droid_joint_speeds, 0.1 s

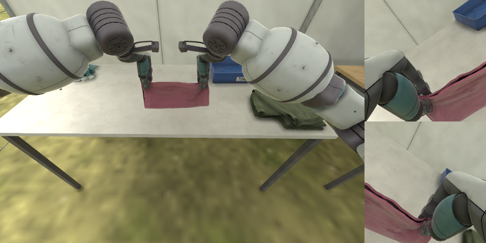R joints 100 37 -58 115 44 -98 62, 748 -78 232, 6 0 -100, 100 -1 6, 0, tips 16 47 154, 28 66 156, 5 66 155. L joints 111 49 -72 116 53 -85 64, 750 142 231, 5 -1 -100, -100 1 -5, 0, tips 22 -46 153, 30 -67 154, 7 -65 153. Torso joints 393. Base. Head 0 46. Camera 231 0 544, 70 0 -72, 0 -100 0

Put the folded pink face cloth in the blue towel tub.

[0.03, -0.05, 0.04, -0.11, 0.13, -0.08, -0.02, 1.00, 0.000, 0.000, 0.000, 0.000, 0.000, 0.000, 0.000, 0.000, 0.000, 0.05, -0.06, 0.01, -0.11, 0.12, -0.08, -0.08, 1.00, 0.000, 0.000, 0.000, 0.000, 0.000, 0.000, 0.000, 0.000, 0.000, 0.000, 0.000, 0.000, 0.00, 0.00, 0.00]
